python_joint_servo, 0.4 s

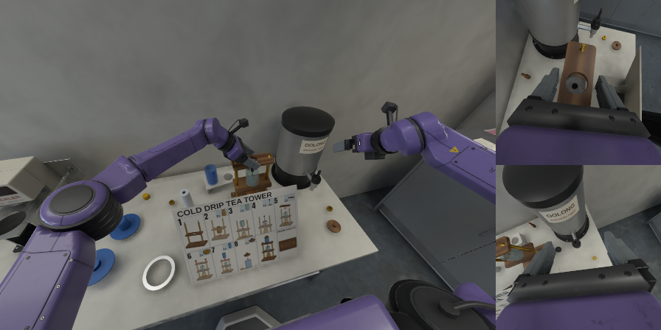R joints 65 108 130 126 60 73 19, 474 -466 379, 68 -15 -72, -22 -98 -1, 94. L joints 96 2 81 53 116 63 -68, 595 -160 289, 1 -70 -72, -100 -1 0, 70. Torso joints 772. Base. Camera 129 -21 732, 69 -18 -70, -25 -97 0
right.servo_j([1.133, 1.893, 2.264, 2.198, 1.040, 1.271, 0.326])
right.gripper.move(0.094)
left.servo_j([1.681, 0.029, 1.406, 0.930, 2.023, 1.101, -1.180])
left.gripper.move(0.070)
torso.move(0.772)
base.move(0.000, 0.000, 0.000)

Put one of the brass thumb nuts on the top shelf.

right.servo_j([1.125, 1.871, 2.100, 2.181, 1.022, 1.307, 0.313])
left.servo_j([1.805, 0.163, 1.409, 1.112, 2.008, 1.085, -1.005])
